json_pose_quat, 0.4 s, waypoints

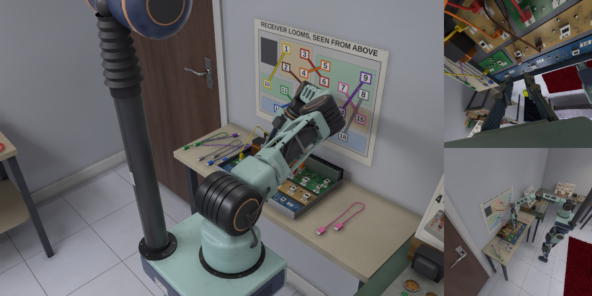R 524 373 120, -37 35 -86, -32 -92 -23, 29. Base. Camera -393 -520 991, 52 65 -55, 75 -66 -6
{"arm": {"position": [0.524, 0.373, 0.120], "rotation": [0.151, -0.956, 0.132, 0.216], "gripper": 0.029}, "base": [0.000, 0.000, 0.000]}

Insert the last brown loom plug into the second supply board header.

{"arm": {"position": [0.526, 0.378, 0.048], "rotation": [0.176, -0.943, 0.126, 0.253]}}
